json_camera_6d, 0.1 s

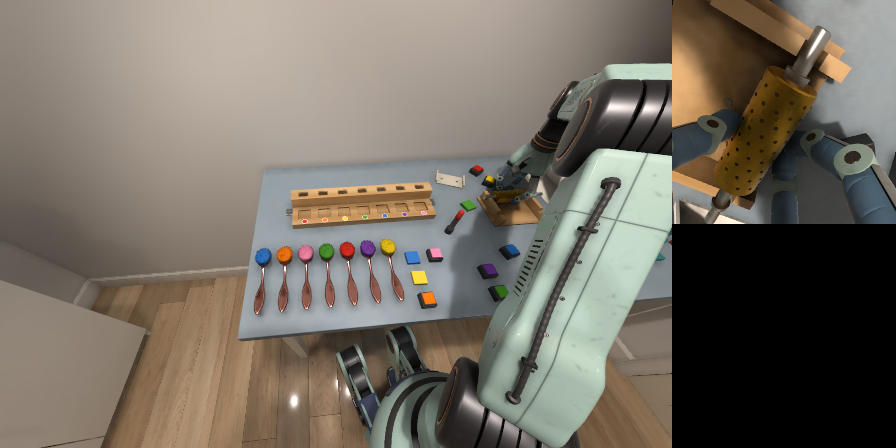R 513 -101 672, 1 61 80, -9 -79 60, 21, tips 0 -43 146, 6 3 146, -5 3 147. Base. Camera 507, 0 -60 -80
{"arm": {"position": [0.513, -0.101, 0.672], "rotation": [-0.996, 0.072, -0.046, -0.085, -0.793, 0.604], "gripper": 0.021, "thumb": [0.000, -0.043, 0.146], "index": [0.006, 0.003, 0.146], "middle": [-0.005, 0.003, 0.147]}, "base": [0.000, 0.000, 0.000]}

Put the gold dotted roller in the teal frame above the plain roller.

{"arm": {"position": [0.513, -0.102, 0.671], "rotation": [-0.996, 0.072, -0.046, -0.085, -0.793, 0.604], "gripper": 0.021, "thumb": [0.000, -0.029, 0.143], "index": [-0.009, -0.005, 0.136], "middle": [0.012, -0.007, 0.135]}, "base": [0.000, 0.000, 0.000]}
